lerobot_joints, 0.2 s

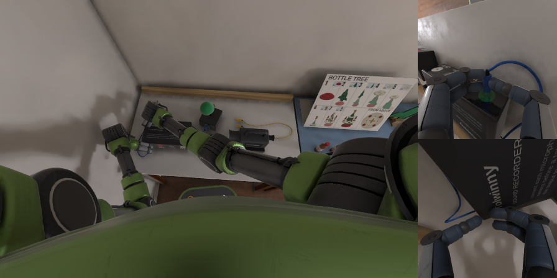R joints -47 34 48 -27 -49 -88, 544 282 74, 4 50 -87, -92 35 16, 14, tips 0 -17 130, 12 12 129, -12 15 131. L joints 22 -7 99 -4 -87 -124, 386 286 34, -8 -54 -84, 20 81 -55, 5, tips 0 10 126, 12 -12 130, -12 -11 130. Torso joints 695. Base. Camera 82 -6 896, 37 -3 -93, -9 -100 0
{"right_j1.pos": -46.8, "right_j2.pos": 33.7, "right_j3.pos": 47.6, "right_j4.pos": -27.4, "right_j5.pos": -49.5, "right_j6.pos": -87.6, "right_grip.pos": 11, "right_thumb_x.pos": 0.0, "right_thumb_y.pos": -17.2, "right_thumb_z.pos": 129.6, "right_index_x.pos": 11.5, "right_index_y.pos": 12.0, "right_index_z.pos": 129.1, "right_middle_x.pos": -11.5, "right_middle_y.pos": 14.9, "right_middle_z.pos": 130.7, "left_j1.pos": 22.4, "left_j2.pos": -6.6, "left_j3.pos": 99.1, "left_j4.pos": -4.3, "left_j5.pos": -86.8, "left_j6.pos": -124.4, "left_grip.pos": 4, "left_thumb_x.pos": 0.0, "left_thumb_y.pos": 10.4, "left_thumb_z.pos": 125.9, "left_index_x.pos": 11.5, "left_index_y.pos": -11.7, "left_index_z.pos": 130.3, "left_middle_x.pos": -11.5, "left_middle_y.pos": -11.2, "left_middle_z.pos": 130.2, "t1.pos": 695.1, "forward.pos": 0.0, "left.pos": 0.0, "turn_left.pos": 0.0}

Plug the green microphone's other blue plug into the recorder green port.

{"right_j1.pos": -47.0, "right_j2.pos": 34.3, "right_j3.pos": 44.7, "right_j4.pos": -28.3, "right_j5.pos": -47.6, "right_j6.pos": -85.8, "right_grip.pos": 16, "right_thumb_x.pos": 0.0, "right_thumb_y.pos": -16.2, "right_thumb_z.pos": 129.1, "right_index_x.pos": 11.5, "right_index_y.pos": 28.1, "right_index_z.pos": 140.0, "right_middle_x.pos": -11.5, "right_middle_y.pos": 15.2, "right_middle_z.pos": 130.8, "left_j1.pos": 21.4, "left_j2.pos": -4.8, "left_j3.pos": 97.4, "left_j4.pos": -4.3, "left_j5.pos": -86.8, "left_j6.pos": -123.2, "left_grip.pos": 0, "left_thumb_x.pos": 0.0, "left_thumb_y.pos": -6.8, "left_thumb_z.pos": 113.9, "left_index_x.pos": 11.5, "left_index_y.pos": 5.3, "left_index_z.pos": 119.3, "left_middle_x.pos": -11.5, "left_middle_y.pos": 5.9, "left_middle_z.pos": 119.3, "t1.pos": 694.3, "forward.pos": 0.2, "left.pos": -0.2, "turn_left.pos": 0.0}
